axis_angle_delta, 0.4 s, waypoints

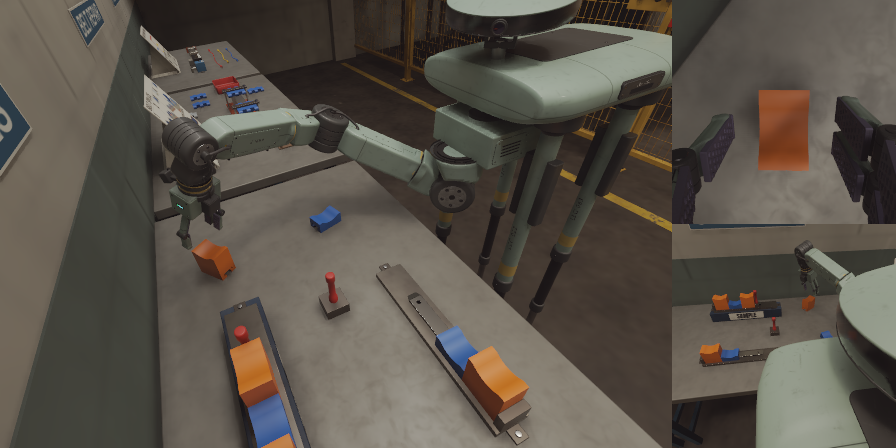R 855 -83 127, 22 -28 -93, -79 -62 0, 70. Base. Camera 766 583 598, -25 -73 -64, -91 40 -9

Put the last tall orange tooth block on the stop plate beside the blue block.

position: 0.0 0.1 -6.5; rotation: -0.88 -0.11 0.47 0.2
base: 0.0 0.0 0.0
